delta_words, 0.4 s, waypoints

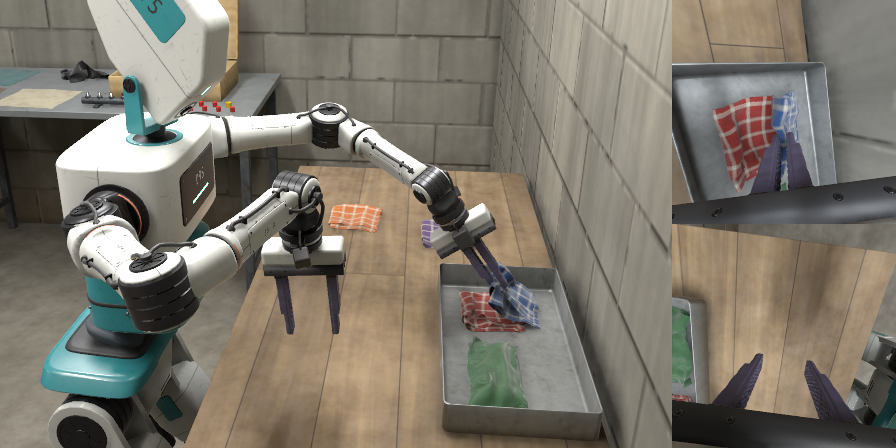R -39 713 1174, 8 99 13, -99 7 10, 66. L 338 797 1476, 57 82 -6, 81 -58 -9, 9. Base. Camera 876, 0 41 91, 100 0 0

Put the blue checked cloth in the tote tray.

R right 0 L left 27 down 26 away 2 tipleft 4 close 5 B500500500
